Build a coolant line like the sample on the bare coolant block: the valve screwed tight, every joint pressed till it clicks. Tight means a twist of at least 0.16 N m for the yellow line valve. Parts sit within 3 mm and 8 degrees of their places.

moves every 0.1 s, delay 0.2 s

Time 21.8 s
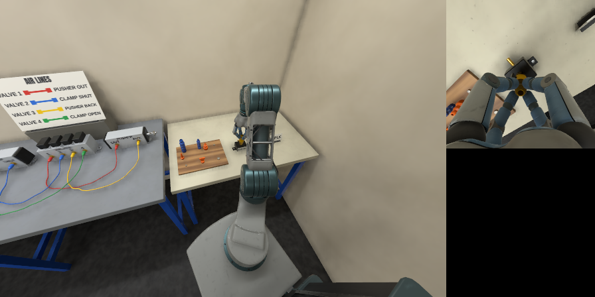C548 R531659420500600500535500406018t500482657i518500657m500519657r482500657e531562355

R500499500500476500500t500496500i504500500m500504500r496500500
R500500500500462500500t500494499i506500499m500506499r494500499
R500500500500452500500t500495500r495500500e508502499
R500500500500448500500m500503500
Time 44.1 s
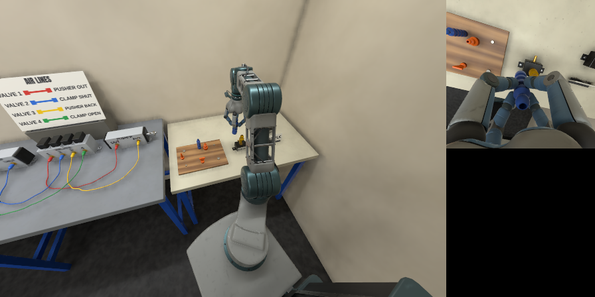C548 R524635420500600500597500474024t500481657i522500657m500523657r480500657e531559349

hold
R499500501500500500500i470501482m499467480r531501481
Ri470501482m499467480r531501481
R500500500i470501481m499467480r531501481
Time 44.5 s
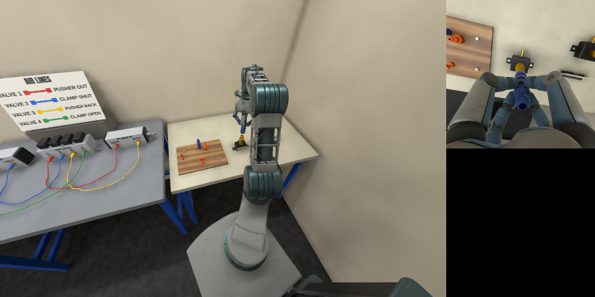C548 R531635421500600500596500471024t500481657i522500657m500523657r480500657e533559349

R500501499i470501481m499467480r531501481
R500507499i470501481m499467480r531501481
R500513499i470501481m499467480r531501481
R500515499i470501481m499467480r531501481
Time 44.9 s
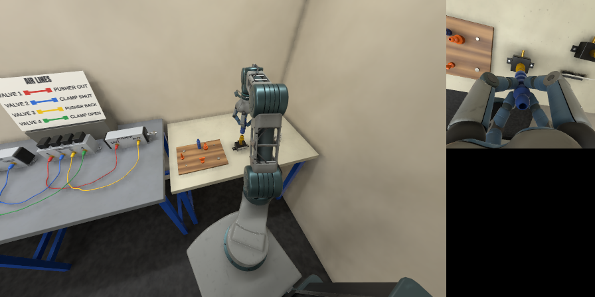C548 R531635420500600500596500471024t500481657i522500657m500523657r480500657e533559349

R500515499i470501481m499467480r531501481
R500513500i470501481m499467480r531501481
R500512500i470502481m499467480r531502481
R500511500i470502481m499467480r531502481
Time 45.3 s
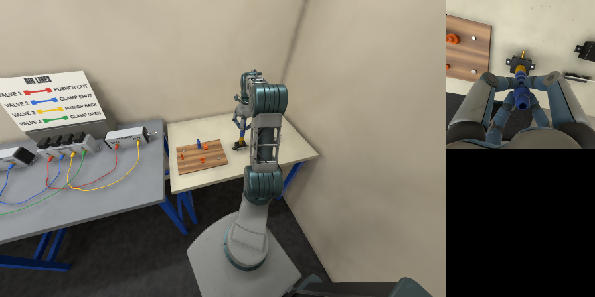C548 R531642420500600500596500471024t500481657i522500657m500523657r480500657e533560350

R500511500i470502481m499467480r531502481
R500513500t500520489i468502479m499465478r533502479
R500516500t500523487i465502476m499462474r536502475e504504504
R500516500t500527483i462500473m500460472r540500471
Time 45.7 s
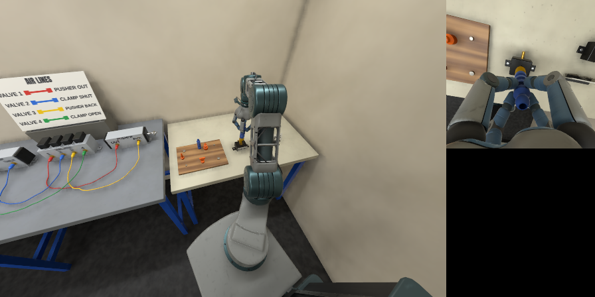C548 R531645421500600501596500471024t500481657i521500657m500523657r480500657e533560351

Rt500528482i461500471m500458470r541500469
hold
Rr541500470
R502514500
R502511500
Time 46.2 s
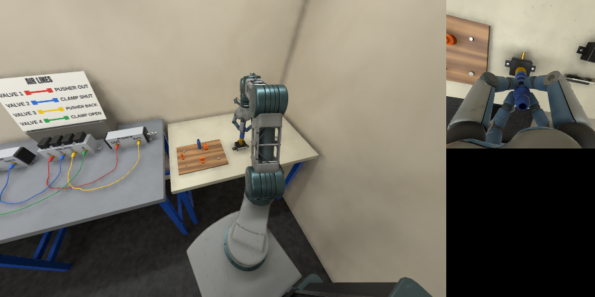C548 R530645421501600501596500471023t500481656i521500656m500523656r480500656e534560352

R502506500
R502502500
R502498500
R502497500
hold
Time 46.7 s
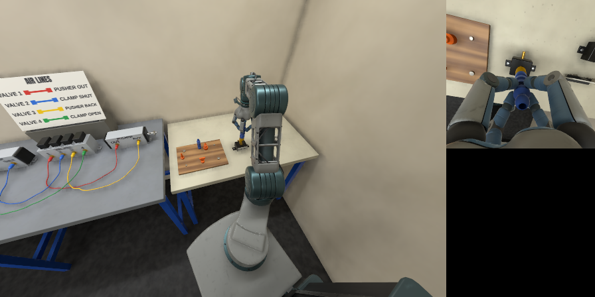C548 R530645420501600500596500471023t500481656i521500656m500523657r480500657e534560351

hold
R501498500t500515492i478500488m500477488r523500487
R501499500t500499500i501500500m500500499r500500499
Rt500498500i502500500m500502500r498500500
R502498500500499500500t500496500i504500500m500504500r496500500
R502489500500498500500t500489500i510500500m500510500r489500500
R500477500500497500500t500487500i511500500r488500500
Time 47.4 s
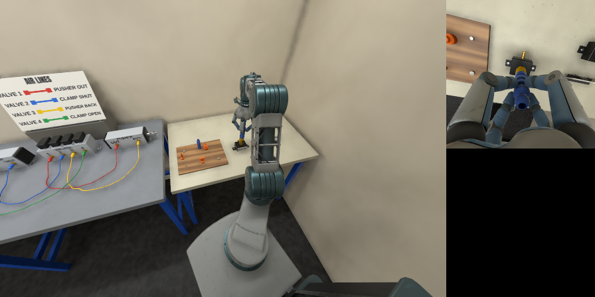C548 R530645420500600500596500471029t500478657i524500657m500526657r477500657e534560351

R496462499500494500500i506500500m500505500r492500500
R490454499500491500500t500497500r497500500
R478462498499486500500i500500501
R465478497499483500500
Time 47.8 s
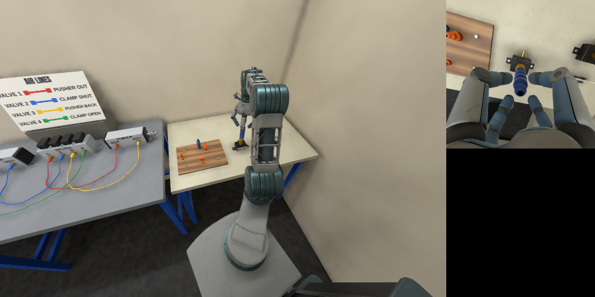C548 R530633420500600501597500478050t500465657i533500657m500534657r466500657e533558348

R455500496499481500500
R451517495500481500500
R451527496500482500500t500500501
R451530496500483500500e482506506
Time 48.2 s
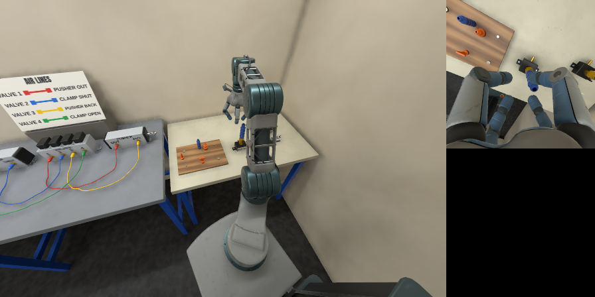C548 R514626419500600500600500503049t500466657i534500658m500534657r466500657e525558348

R452531495500484500500
R454531495500484501500
R454532496500483501500
R456535496500483500500
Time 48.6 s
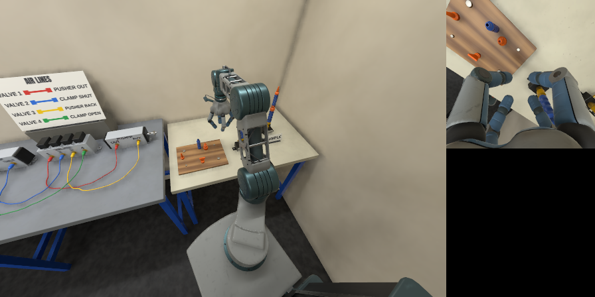C548 R496638417501600500597499525049t500466658i534500658m500534657r466500657e519560350

R462539497500484500500
R470542497501485501500
R483537498501488501500
R493527499500492501500
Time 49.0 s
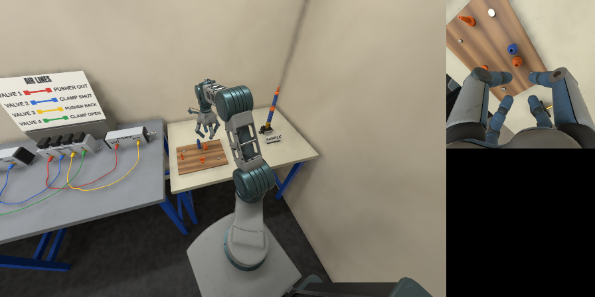C548 R477653415501600499588500548049t500466658i533500658m500534657r466500657e508565355

R498514500
hold
R501500500501500500500
hold
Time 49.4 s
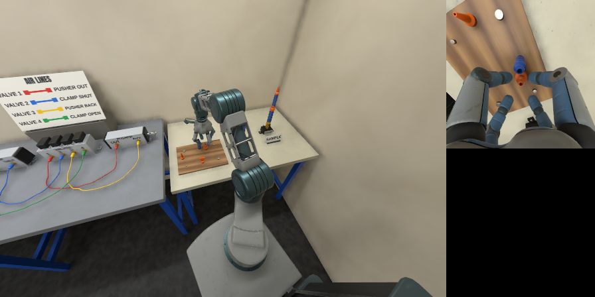C548 R472665415500600499581500559049t500466658i533500658m500534657r466500657e504569358

hold
R500506500t500506500i495500500m500496501r504500501
R500512500r504500501
R500516501t500506500i494500500m500496500r505500500
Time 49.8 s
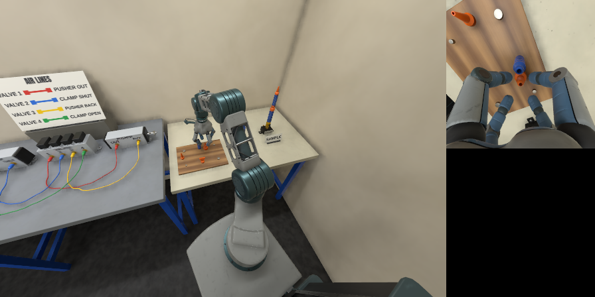C548 R473665415500600500581500559049t500466658i533500658m500534657r466500657e504569358

R500518501t500506500i494500500m500494500r506500500
R500517500t500506500i495500500m500494500r506500500
R500514499t500506500i494500500m500495500r506500500
R500507500t500506500i494500500m500495500r506500500
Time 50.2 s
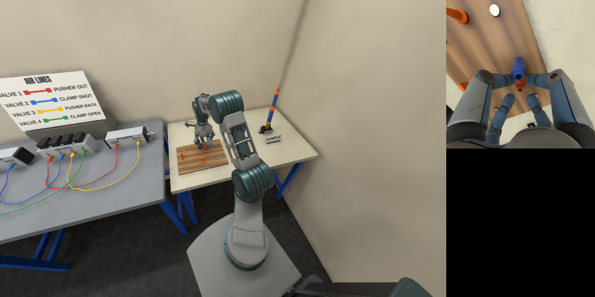C548 R473671415500600500581500559037t500474658i527500658m500529658r472500658e503571360

R500502500500499500500t500506500i494500500m500495500r506500500
Rt500506500i494500500m500495500r506500500
Rt500506500i494500500m500495500r506500500
Rt500501500i497500500m500499500r506500500
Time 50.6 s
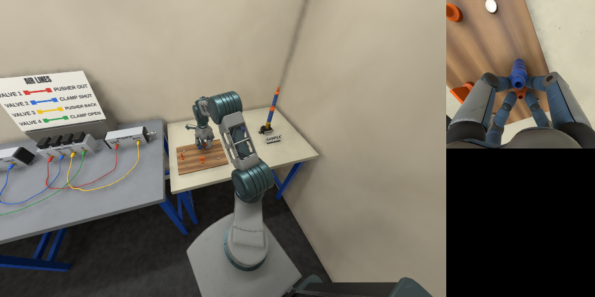C548 R473675415500600500581500559022t500481658i520500658m500522658r479500658e502572361

R500500500500499500500t500511493i483500491m500483491r517500491
Rt500522486i468500478m500467479r532500478
R500499500t500529479i458500465m500457467r542500465
R500493500t500528481i459500467
